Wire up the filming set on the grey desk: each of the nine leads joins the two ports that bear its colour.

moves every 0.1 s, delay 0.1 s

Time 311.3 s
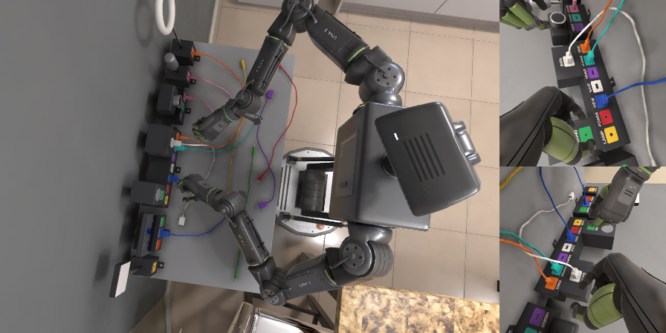C582 R460744322430562536454499411013t515527624i515566625m507544573r490540565l479539558e540693390 L444750262428560467543502410020t515477624i515429626m507456574r490460566l479461559e523735190

R530506526501519501500r500500501e515513508 L498500486499481500500
R529507526501518500500e513511506 L498502487499482500500
R528508526501518500500l500501501e512510505 L497503487499482501500
R529508526501519500500e510510503 L496504486499482501500
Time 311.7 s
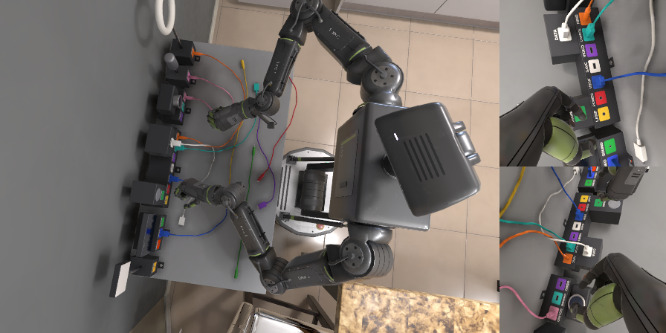C582 R473748334442561554432499427013t515527624i515566625m507543574r490540566l478539559e547698393 L443750256439560448566502425020t515477624i515429626m507456574r490460566l479461559e524739197

R529508525501519500500 L495504485500481500500
R529509525502519500500 L494505485500481500500
R528509526502519500500 L494506486499482500500
R528510526501518500500 L494508486499482500500
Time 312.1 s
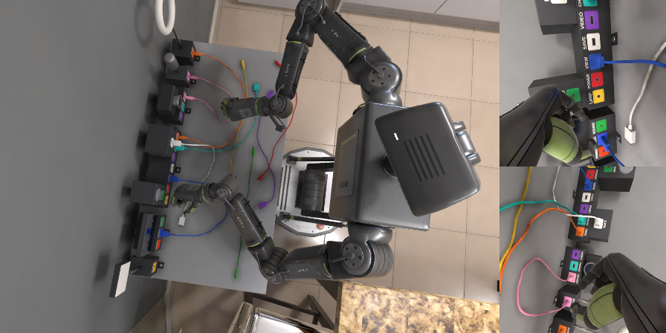C582 R486752346459560569414500449013t515527624i515566625m507543574r490540566l478539560e551702394 L441753249456560433585502447020t515477624i515429626m507456574r490460566l479461559e523740205

R528510526501518500500 L494508485499482501500
R528510526501519500500e507507500 L494510485499482501500
R528511526501519500500 L494512486500483500500
R528512526501518500500 L496517488500486500500
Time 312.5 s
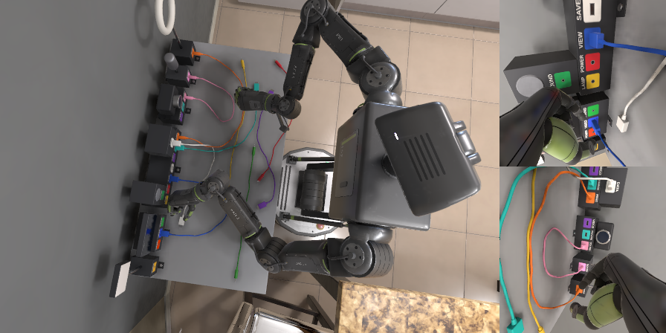C582 R499757358479560578403500475013t515527624i515566625m507543574r490540566l478539560e556705396 L438758243476560424596502471020t515477624i515429626m507456574r490460566l479461559e521740213

R526514525502517500500 L498521491500490500500
R520519519501514500500 L500519495500495500500
R514524511501509500500 L501513498
R507521504501505499500 L501507499
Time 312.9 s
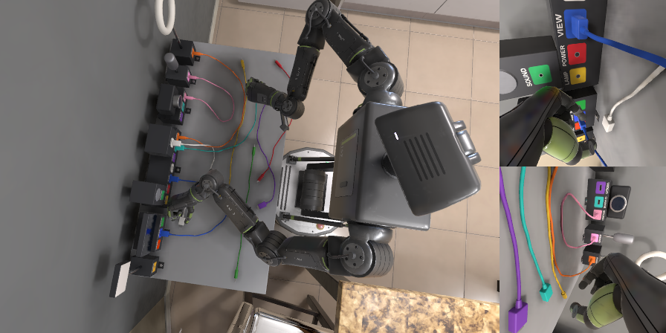C582 R509765366495558581400500494013t515527624i515566625m507543574r490540566l478539560e560710396 L438766241483560422598502481020t515477624i515429626m507456574r490460566l479461559e521740216

R502513500
R500506499500500500500
hold
hold
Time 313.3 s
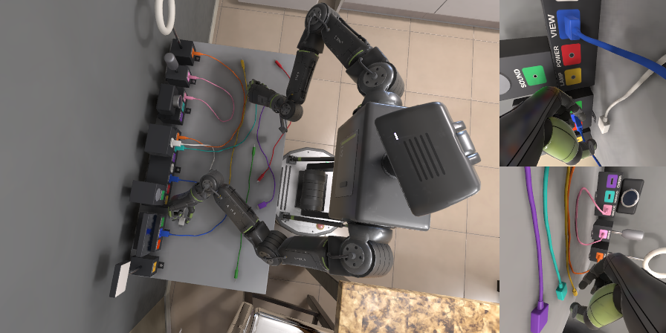C582 R509769367497558581400500496013t515527624i515566625m507543574r490540566l478539560e560712395 L438766241483560422598502480020t515477624i515429626m507456574r490460566l479461559e521741216

hold
hold
hold
R500498500
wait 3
R501503499t500495500i500505500e497498500 L500503499
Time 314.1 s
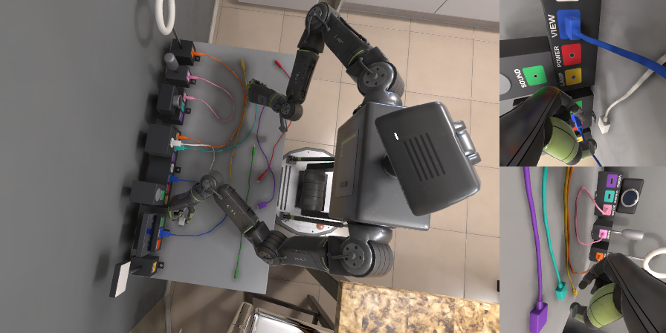C582 R509769367497558581400500496013t515527624i515566625m507543574r490540566l478539560e560711395 L438766241483560422598502480020t515477624i515429626m507456574r490460566l479461559e521741216

R500508500500499500500 L500508499500500501500
R500513500 L500514499500499501500
R500516500500499500500 L500517499
R500514500 L500514499
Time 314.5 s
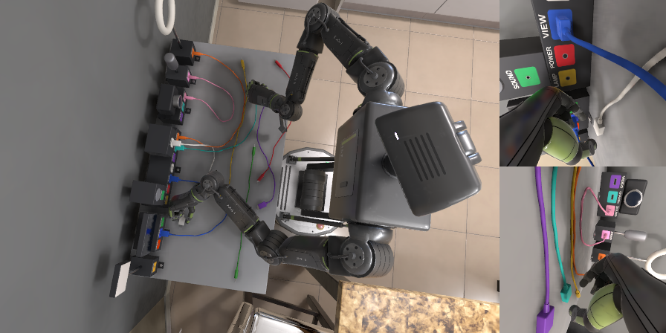C582 R509774367496558581400500495020t515523624i515571625m507543574r490540566l478539560e560713394 L437771240483560421598502481020t515477624i515429626m507456574r490460566l479461559e522741217

R501509500 L501509499
R501504499 L501504499
R501501499
Rt501503500i501497500
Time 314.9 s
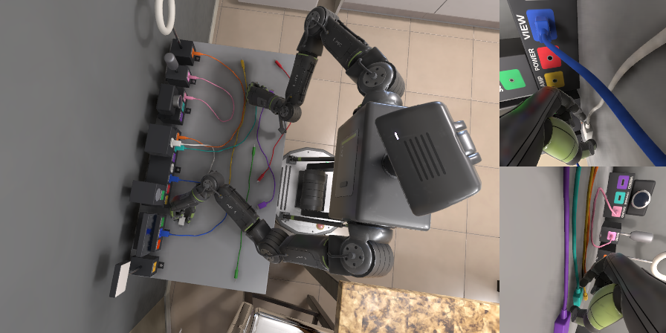C582 R509777368495558581400500494020t514522624i515571625m507543574r490540566l478539560e560714393 L437774240483560421598503481020t515477624i515429625m507456574r490460566l479461559e523741218

Rt501508499i501492499m500500498r500500498l501500498
Rt502513497i502487497m500500497r500500497 Lt501494500i500506500
R501500499t502512498i502487497m500500497r500500497l501500497 Lt501498500i501503500
Rm500500497r500500497 Lt501493499i501508498m500500498r500500499l500500499
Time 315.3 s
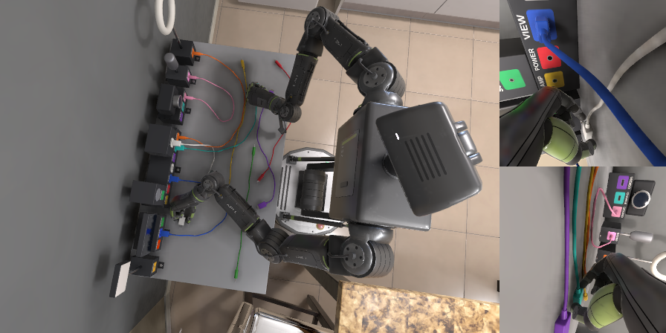C582 R509777368495558581400500494008t515531622i516564624m507543572r490540564l479539558e560714393 L437774241483560421598503481017t514475624i515430626m507456574r490460566l479461559e523741218

Rm500500497r500500497l501500498 Lt502488498i502513497m500500497r500500497l501500497
Rt501506499i501492499m500500497r500500497l500500498 Lt502487497i502513497m500500497
R502496499t501507498m500500497r500500497l500500498 L501497499m500500497r500500497l501499497
R502492499t501508498i501491498m500500497l500500498 L501492499t501492498i501509498m500500497r500500497
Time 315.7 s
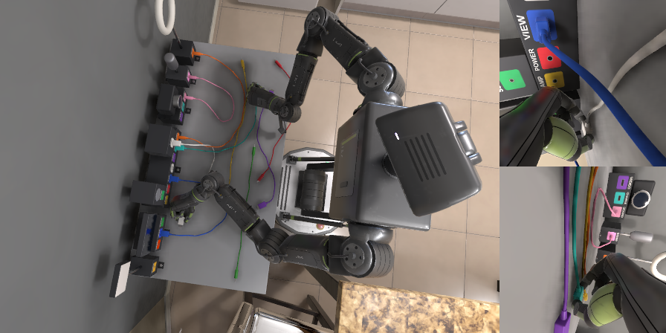C582 R509777367495558581400500494006t515532623i516563624m507543568r490540560l479540555e560714393 L437774241483560421598503481006t515468623i516437624m507456571r490460563l479461557e522741218

R500484498t501507499i501492498m500500497r500501497l500501498 L501484501t500494499i501508498m500500497r500500497l500500498
R500480496t500503500i500496499m500500497l500501498 L501480502t500498499i500504499m500500497r500500497l500500498
R501482496t500502500i500498500m500501499l500501499 L501482502t500498500i500502500m500500497l500500498
R501487497r500502500 L501487501r499499499l500499499
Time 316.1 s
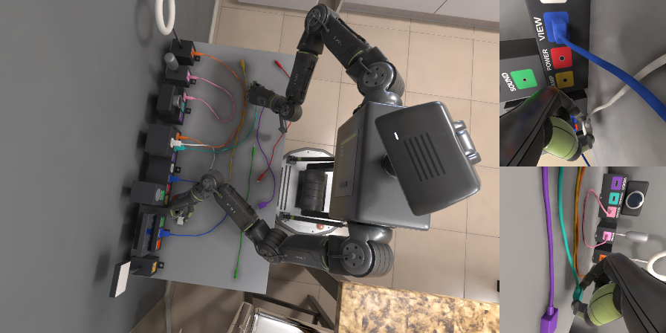C582 R509771367495558581400500494007t515531624i516563625m507544564r490541557l478541552e560712395 L437768241483560422598503481007t515470624i516438624m507456567r491460560l479460554e521741218

R501493499t500504499i500496499m500501501r500501501 Lt500496499i500503499
Rt501505499m500500502l500500501 L501498500t500495499i500504499r500498500
R501498499
hold
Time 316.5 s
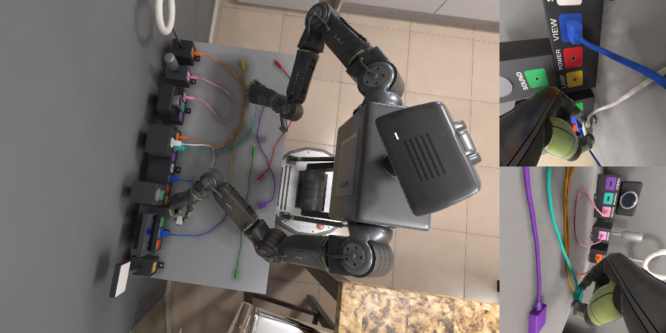C582 R509769367496558581400500494007t515532624i515563625m507544565r490542558l478541553e560711395 L437766242483560422598503481007t515469624i515437625m507456566r490459559l479460553e521740218

R500498498500499500500t500505499i501495499 L501498499i501506499
R499494498500498500500i501494499m499500500 L503496501500502500500t500495499r499500499
R497488498500497500500m499500499r500500499 L505493503500504500500t500494499m500499499l500499499e500500492
R492481495500493500500t501506499l501500499e498487505 L509488506500508500500i501506498r500499499
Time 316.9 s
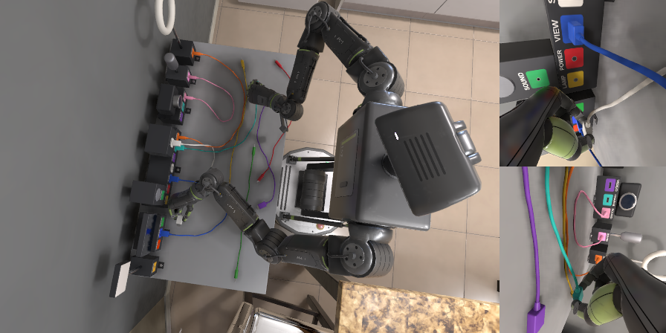C582 R508767366494558581400500492007t515532624i516563625m506544566r490542558l478541553e560710396 L438765242482560422598503479007t515469624i516438625m507456566r490458559l479459553e521740216

R486476493500489500500i501494498 L511483508500511500500t501493498i501507498r500499499
R482476491499485500500 L512483512500514500500
R478480489499482500500 L511485515500517500500
R477483489499481500500t500508498i500493499m500501499 L510489516500518499500
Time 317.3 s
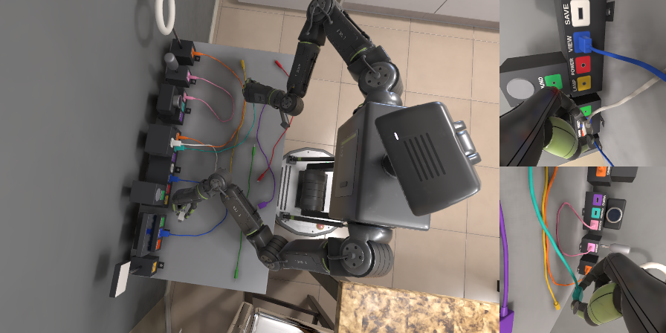C582 R501758363480559578403500475007t515532624i516562625m506544565r490542557l479541552e561702399 L442759247468559426592503462007t515469624i516438625m507455565r490457558l478459552e523741210

R476485490499481500500t500510497i501492498r499501499l500501499 L508492516500518499500
R476487490499481500500t500511497i501489497m500501499 L506494517501518500500
R476489490499481500500t501512496i502488496m500500499 L506495517501518500500
R475490489499481500500t502513496i502486496r500501499 L506496516500519499500
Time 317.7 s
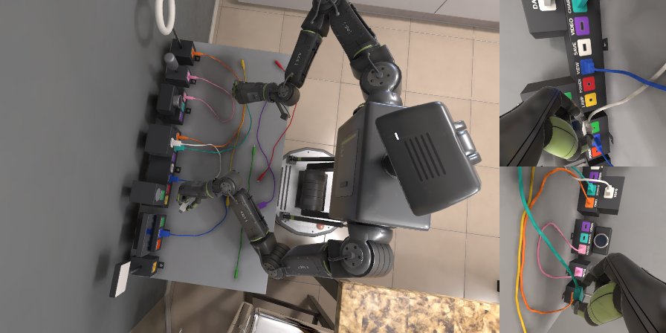C582 R489753359459560569414501449006t514532624i515563625m506545564r490543557l478542551e564696402 L444756255449559438579502438007t515469624i516438625m507455565r490457558l478459552e525741204

R476493489499481500500t502515495i503485495 L505496516500519499500
R476496490500481500500 L504497516501518500500
R476498490499480500500i502485495e497491500 L503497515501518500500t501493499i501508498m500500499
R476501490499480500500e494490500 L503497515501518499500i501507498
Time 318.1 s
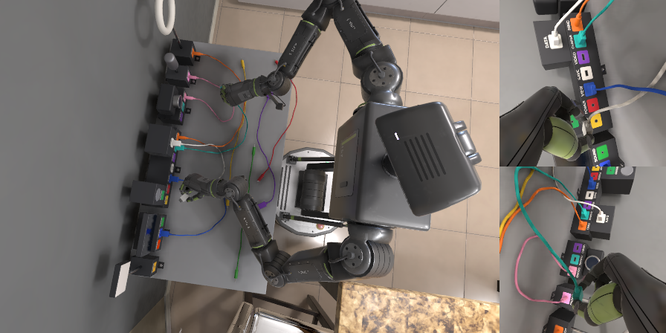C582 R477751354442561554432501427006t515533624i516562625m506545563r490543556l478542551e564692402 L446755263434560454559501419007t515469624i516438625m507455565r490457558l478459552e525740198

R475503490499481500500e492494499 L502498515500518499500t501492498r500500499
R475505490499481499500e487496496 L501498516500518500500t501493498
R475507490499480499500e483495494 L499499516501518500500t501492498i501507498
R475508490499481500500e478492492 L499500516501519499500t501491497i501509497l500500499
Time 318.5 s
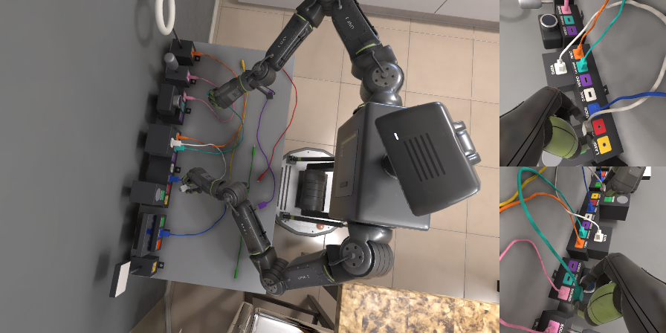C582 R466753350430562535456500410006t515533624i515562625m506545563r490543556l478542551e559690401 L446755271425559472534500406007t515469624i516438625m507455564r490458557l478459552e522736193

R475508490499481500500t502513496i502487496e475491490 L498500516501519499500t501492498i501508498
R475510491500482499500t501508498i501492498 L497502515500518499500t501491498i501509498m500500499
R476513492500484499500t501507498i501493498 L496502515501517500500t501489497i501510497r500499499
R481519494500488500500t501506498i501494498 L496504514501516500500t501487497i502512496
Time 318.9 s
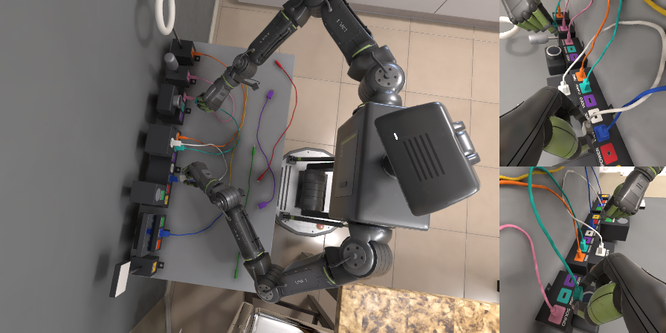C582 R454758346424563515481500402006t515532624i515563625m506545563r490543556l478542551e547687395 L445756280421560494507499400007t515469624i515438625m507455563r490458557l478459551e517729190

R486524496499493500500m500500501r500499501 L495508513501515499500t501486496i502514495
R493521498499497500500l500500501 L494514510500512499500t502484495i503515495
R497513499 L493519507500508500500t502486496i502513496
R499505500 L496517504t502488496i502511496
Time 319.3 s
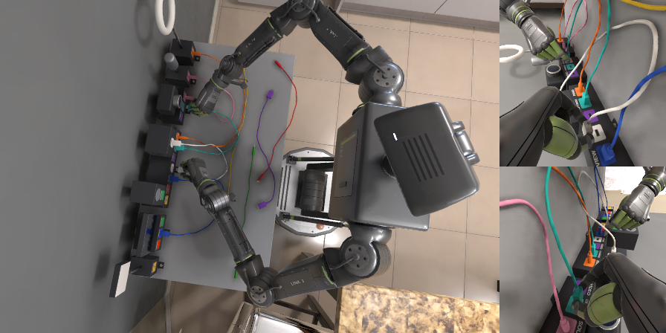C582 R448767344423563507491499400007t515532624i515563625m506545564r490542557l478542552e543694391 L442761286421561510487499401006t515468624i516439625m507455563r490457556l478459551e512724191

L498512501501502500500t501493498i501507498
R501499499 L500506500t501494498i501506498
L500501499m500500501r500500501
Ll501500501
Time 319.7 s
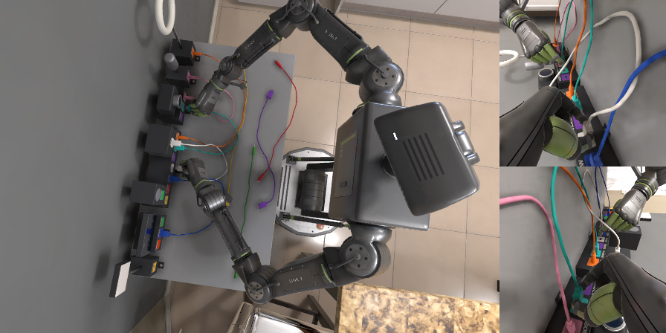C582 R448768344423563507491499400007t515532624i515563625m506545564r490542557l478542552e542694391 L441766287422561512484500401007t515469624i516438625m507455563r490457556l478459551e512724192

Lr500501501
Rt501508498i501492498 L500499499t501492498i501508498
R498498500500501499500i501491498r500501499l501500499 L497498499502498499500t501491498r500500499
R495497501499502498500t501509498m500500499 L494498499503497499500i501509498m500500499l500500499
R493497501l500500499 L493498499503498499500i501509497
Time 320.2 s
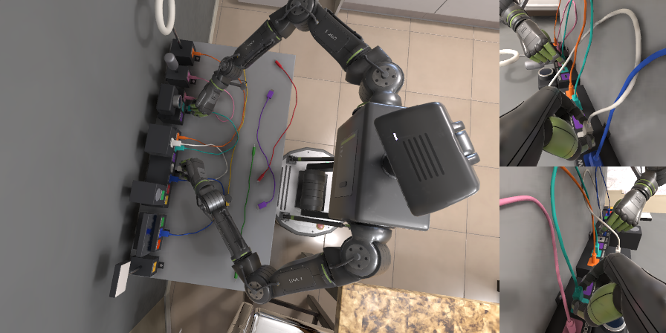C582 R447768345423564507490499401007t515532624i515563625m506545564r490543557l478542552e541693391 L440766287422561512486502401007t515469624i516438625m507455564r490457557l479459552e512724193

R494498500 L495499499
R496499500 L496498500499500500500
R497498501501500500500 L497498500498501501500
R498498501502500500500t500510497i502489497 L497498499t501489497
